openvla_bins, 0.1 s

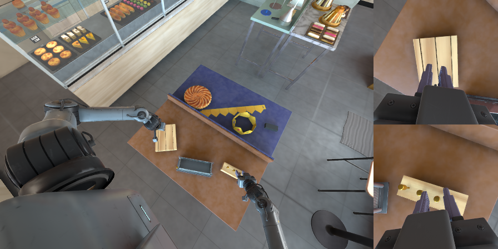R 349 317 877, 1 -16 99, 100 1 -1, 32. L -177 22 920, 5 16 99, 98 16 -7, 17. Base. Camera 1022, 0 -41 -91

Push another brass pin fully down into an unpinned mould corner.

128 128 128 128 128 129 22 128 128 128 128 128 128 47 128 128 128
